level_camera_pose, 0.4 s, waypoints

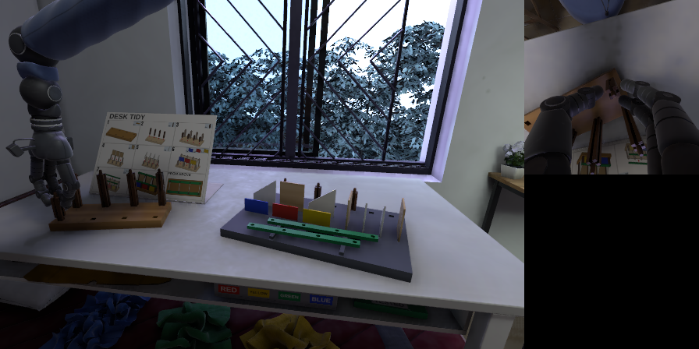R -521 284 658, -7 100 0, -90 -6 43, 27, tips 0 -26 177, 15 24 179, -15 23 178. Base. Camera 367, 0 31 95, 100 -1 0
R370571414493600500410494543027t500500500i500500500m500500500 B500500500

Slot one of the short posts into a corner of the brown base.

R369562415495600500410496543026m500501500
